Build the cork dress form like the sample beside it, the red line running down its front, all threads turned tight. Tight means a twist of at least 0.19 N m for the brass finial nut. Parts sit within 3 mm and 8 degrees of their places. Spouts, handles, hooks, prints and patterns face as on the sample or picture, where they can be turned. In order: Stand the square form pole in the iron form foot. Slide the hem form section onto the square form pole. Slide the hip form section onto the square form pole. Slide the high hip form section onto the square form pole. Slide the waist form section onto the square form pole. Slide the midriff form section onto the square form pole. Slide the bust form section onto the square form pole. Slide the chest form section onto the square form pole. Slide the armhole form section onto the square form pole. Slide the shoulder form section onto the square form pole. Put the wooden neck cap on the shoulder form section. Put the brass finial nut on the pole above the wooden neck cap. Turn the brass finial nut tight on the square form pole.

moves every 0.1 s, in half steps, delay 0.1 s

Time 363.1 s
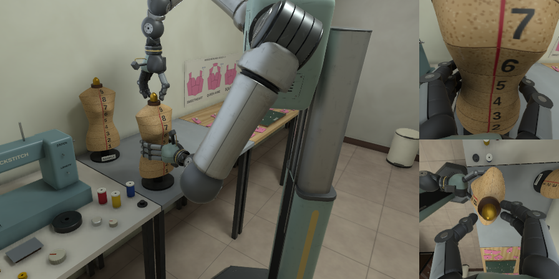C524 R451572507500600500414500551042t500469645i523528646m500529647r477598633e489467562 L452622504431504572572500569100t500562646i523440647m500445648r477440647e500588385

hold
hold
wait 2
R503500499
R503502499
hold
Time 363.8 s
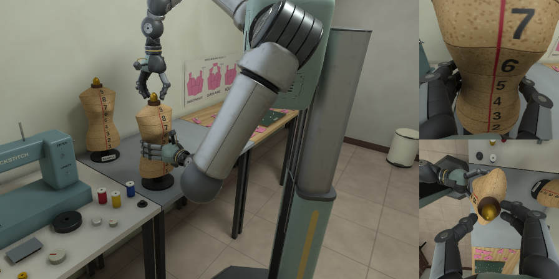C524 R450572507500600500410500543042t500469645i523528646m500529647r477598633e489467562 L452622504431504572572500569100t500562646i523440647m500445648r477440647e500588385

R501500498
hold
hold
R501500496t500504500i500498501m500497500
Rt500507500i500494501m500493500
Rt500510500i500491500m500490500
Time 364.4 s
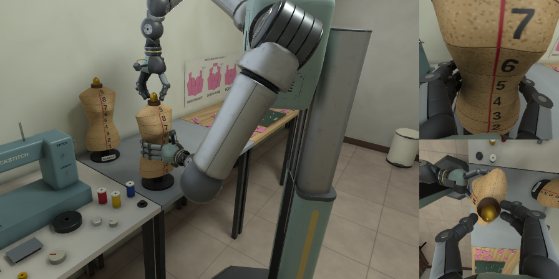C524 R450573507500600500410500543039t500471645i523527647m500527647r477598633e489467562 L452622504431504572572500569100t500562646i523440647m500445648r477440647e500588385

R503498497500504500500t500511500i500489500m500489500
R503498497500520500500t500511500m500489500
R503500497500542500500t500508497i500494498m500494498r500504497
R503500497500562500500t500515493i500489495m500487494r500501499e497504501
R504498495500576500500t500520490i500486494m500483492r500497502
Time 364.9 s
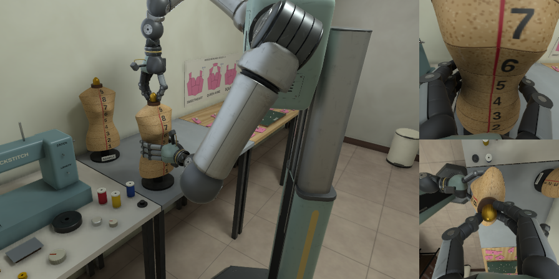C524 R450573507500600500422500562020t500481645i523515646m500519647r477599632e488468562 L451622503431504572572500570100t500562646i523440647m500445648r477440647e500588385

R505496493500582500500t500521489i500487494m500481491r500494505
R505496493502584501500t500523488i500486494m500479491r500494505
R503496493502584501500t500525486i500484492m500477489r500493505
R501494492499584502500t500526486i500483492m500476489e496506499
R500494494499582502500e498504499
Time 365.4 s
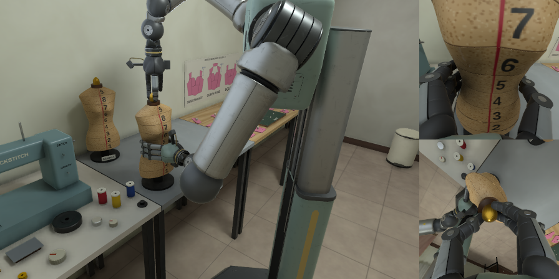C524 R451573506500600500488500599017t500484644i523512644m500518646r477591639e487471563 L451622504431504572572500569100t500562646i523440647m500444648r477440647e500588385

R500494494500582500500r500496502
R500494494500584500500r500495503
R500494494502584501500
R500494494502584501500r500495503e494504498
R499494493499584502500
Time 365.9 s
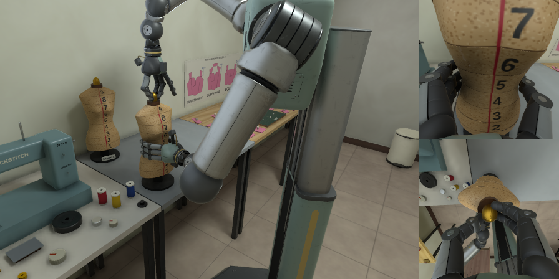C524 R450573505500600500562500579017t500484644i523512644m500518646r477585642e486474563 L451622504431504572572500569100t500562646i523440647m500445648r477440647e500588385

R500494496499584502500
R499494497500584500500
R499494497500584500500e496504499
R499494497500582500500
R499494497502584501500
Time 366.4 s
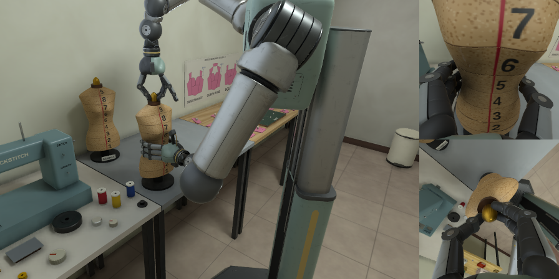C524 R449573505500600499599500511017t500484644i523512644m500518646r477582644e485476564 L452622504431504572572500569100t500562646i523440647m500445648r477440647e500588385

R499494497502582501500
R498494499500582500500
R498494499500584500500e503492499
R499494502502584501500i500484493m500475488e504478491
R502494501502582501500
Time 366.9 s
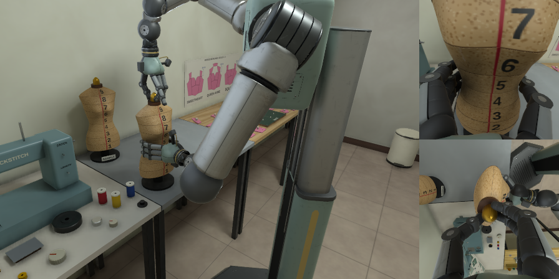C524 R448573505500600499578500437017t500484644i523512644m500518646r477582644e484477564 L452622504431504572572500569100t500562646i523440647m500445648r477440647e500588385

R502494501500584500500
R501492503500584500500e500506504
R501492503500584500500e501502503
R502494501502584501500e503492499
R504494500502584501500e504486495
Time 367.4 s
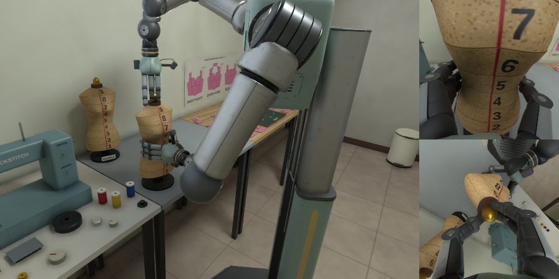C524 R448573506500600499510499400017t500484644i523512645m500518646r477582644e485478565 L452622504431504572572500569100t500562646i523440647m500445648r477440647e500588385

R504492500500582500500
R504492501500582500500
R506494502500584500500e500504504
R506492500500584500500
R507492499500584500500e503492499
